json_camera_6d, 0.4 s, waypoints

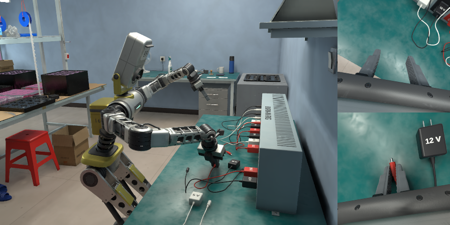R 212 235 1330, 28 72 63, 85 12 -51, 11. L 234 -94 1795, 57 79 24, 3 27 -96, 54. Base. Camera 605, -3 -96 -27
{"right": {"position": [0.212, 0.235, 1.330], "rotation": [0.445, -0.681, 0.581, 0.851, 0.121, -0.511], "gripper": 0.011}, "left": {"position": [0.234, -0.094, 1.795], "rotation": [0.822, -0.554, -0.129, 0.031, 0.270, -0.962], "gripper": 0.054}, "base": [0.000, 0.000, 0.000]}

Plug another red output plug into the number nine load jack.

{"right": {"position": [0.208, 0.200, 1.296], "rotation": [0.510, -0.670, 0.539, 0.802, 0.144, -0.579], "gripper": 0.000}, "left": {"position": [0.234, -0.094, 1.795], "rotation": [0.822, -0.554, -0.129, 0.031, 0.270, -0.962], "gripper": 0.054}, "base": [0.000, 0.000, 0.000]}
